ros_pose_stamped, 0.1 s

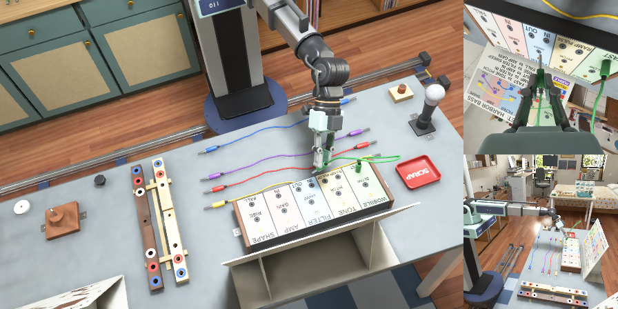R 854 46 952, 60 -30 -74, -6 91 -42, 13. Base. Camera 1392 -210 1903, -56 3 -83, 26 96 -14
pose: {position: {x: 0.8542, y: 0.0461, z: 0.9517}, orientation: {x: -0.097, y: 0.927, z: -0.194, w: 0.306}}
gripper: {position: 0.0133}
base: {forward: 0.0000, left: 0.0000, turn_left: 0.000}

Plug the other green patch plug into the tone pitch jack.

pose: {position: {x: 0.8721, y: 0.0610, z: 0.9477}, orientation: {x: -0.059, y: 0.915, z: -0.129, w: 0.378}}
gripper: {position: 0.0000}
base: {forward: 0.0000, left: -0.0001, turn_left: 0.000}
